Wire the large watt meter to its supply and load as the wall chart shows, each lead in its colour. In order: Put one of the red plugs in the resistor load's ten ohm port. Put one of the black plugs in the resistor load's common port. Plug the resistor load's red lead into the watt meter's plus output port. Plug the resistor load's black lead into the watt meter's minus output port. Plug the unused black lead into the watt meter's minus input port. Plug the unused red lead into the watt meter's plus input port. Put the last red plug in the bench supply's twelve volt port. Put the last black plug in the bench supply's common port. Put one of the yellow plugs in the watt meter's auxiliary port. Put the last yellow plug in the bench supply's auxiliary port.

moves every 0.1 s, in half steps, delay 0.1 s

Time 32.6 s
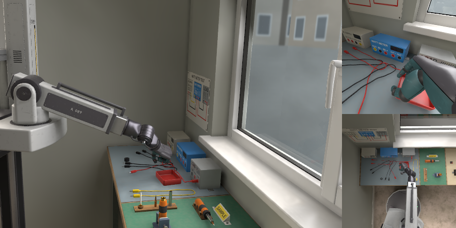C512 R494651660478586546593505536012t515526622i515569623m507536587r492532578l482532570e458599620

R446494545506434501500
R446494545505434503500
R446496545503436503500
R449498543503440503500
R452504538505448503500
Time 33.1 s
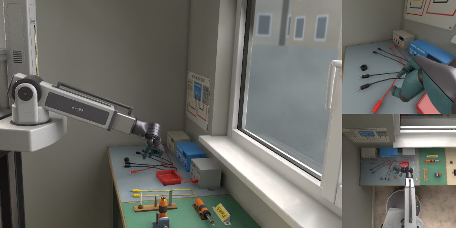C512 R478650672455585527555503583012t515526622i515569623m507536587r492532578l482532570e465599628

R455510533503454503500
R461520526503462503500
R469528519503472503500
R479528511501484502500
R488522505500492502500
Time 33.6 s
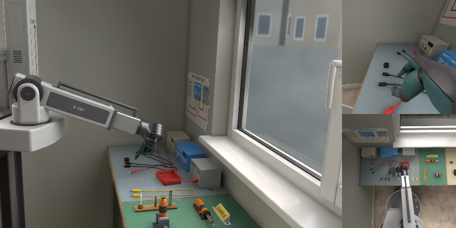C512 R466654680447584510519500598012t515526622i515569623m507536587r492532578l482532570e468604640

R496514501
hold
hold
hold
hold
R487508503
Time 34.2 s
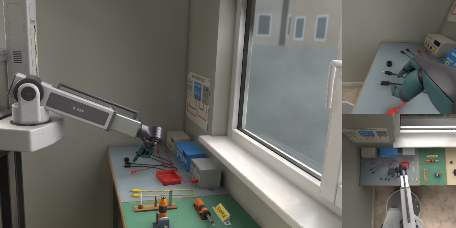C512 R464657681446584508516501599012t515526622i515569623m507536587r492532578l482532570e468607642

R472516506
R461520507502500499500
R459524509
R470528507
R483530504
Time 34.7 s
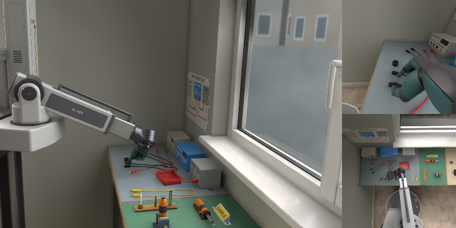C512 R456662683446584509516500599012t515526622i515569623m507536587r492532578l482532570e461611643

R494526501
R500518498
hold
R500502498
R500502498t499501501i501496500
Rt499504500i501493499
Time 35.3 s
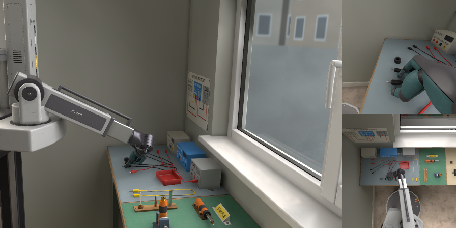C512 R454667683446584509516500599011t516526622i515569623m507536587r492532578l482532570e459615643

hold
Rt499505500
Ri500501500
Rt499505500
Rt499506500
Rt499507499i500502500
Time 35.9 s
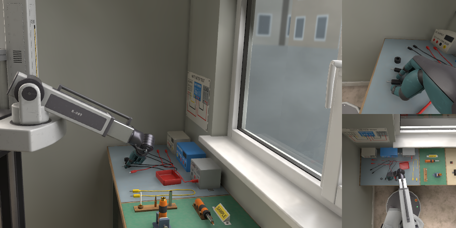C512 R454667683446584508516500599007t517529623i516564622m507536587r492532578l482532570e459615643

Rt499508499
Rt498508499i499506501
Rt498508499i499506501
Ri499505501
Rt498508499
Rt498508499i500501500
hold
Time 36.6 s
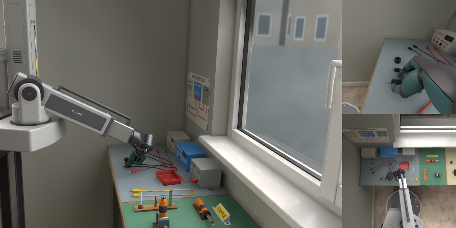C512 R454667683446584508516500599006t517533623i515571623m507536587r492532578l482532570e459615643

Rt498508499
Rt498508499
Rt498508498
Rt498509498
Rt498508496i501491499r500499499l501500500
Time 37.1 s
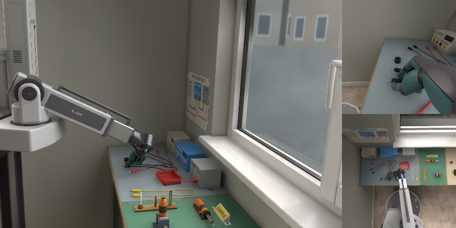C512 R454667683446584508516500599002t518537624i515571623m507536587r492532578l482532570e459615643

Rt498511495i501486498m500499496r500499496l501500497
Rt499513494i502484497m500498496l502499496
Rt498509497i501492499m500498496r500499496
Rt499511495i501490498m500498496r500499496l502500496
Rm500498496r500499496l502499496
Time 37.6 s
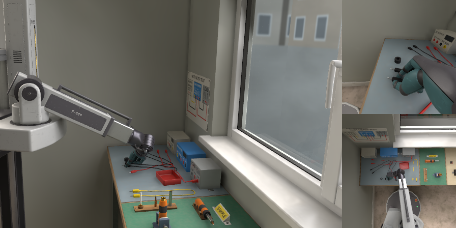C512 R454667683446584509516500599000t518541622i515564623m507535584r492531574l483531567e459615643

Rt499512495i502489498m500498496r500499496l501499496
Rt498508498i501493499m500499496r500499496l501499496
Rt498505499i500496500m500499496r500499496
Rm500499496r500499496l500501499
Rt499506497i501494499m500499496
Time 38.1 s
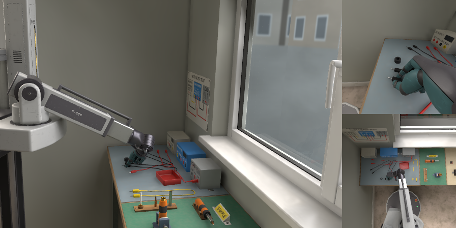C512 R454667683446584509516500599000t518542622i515564623m506534580r492529569l483530560e459615643

Rt499508497i501492499m501499496r500500497l500501499
Rt499509496i501491498m501499496r500500497
R500490498498504500500t498508497i501493499m500499496r500500497l501500498
R502474499496512499500t498507497m500499496r499500497
R505464497492524500500t499507497m500499496
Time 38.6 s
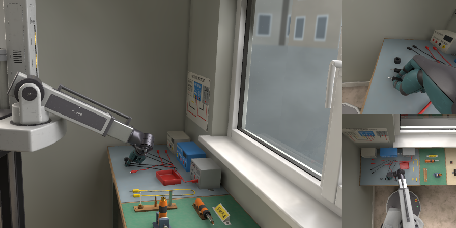C512 R454665683447584510520501598000t517542621i515564623m507533574r492529566l483530558e458613643

R510464494487536501500
R518466492485546503500t501509497i501492499m500500498
R531468491485554505500t501511496i501491498m500500498r500500498
R546470488485558505500t502513495i502489498
R561474484485560505500t502514494i502487497
